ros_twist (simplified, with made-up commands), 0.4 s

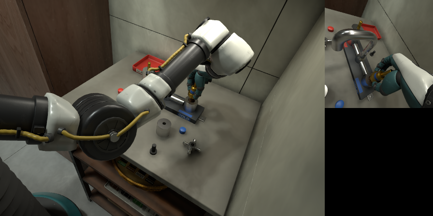R 586 -462 98, 0 0 -100, 83 56 0, 26, tips 15 26 124, 24 67 125, 6 67 125, -10 43 56, -22 42 51. Base. Camera 73 -540 500, 68 23 -70, 43 -90 11

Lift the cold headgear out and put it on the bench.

twist: {linear: {x: -0.037, y: -0.042, z: 0.040}, angular: {x: 0.00, y: 0.00, z: -0.21}}
gripper: {position: 0.011}
thumb: {thumb_x: 0.000, thumb_y: 0.002, thumb_z: -0.001}
index: {index_x: 0.001, index_y: -0.001, index_z: 0.000}
middle: {middle_x: 0.000, middle_y: 0.000, middle_z: 0.000}
ring: {ring_x: 0.000, ring_y: 0.000, ring_z: 0.000}
little: {little_x: 0.000, little_y: 0.000, little_z: 0.000}
cmd_vel: {linear: {x: 0.000, y: 0.000}, angular: {z: 0.000}}
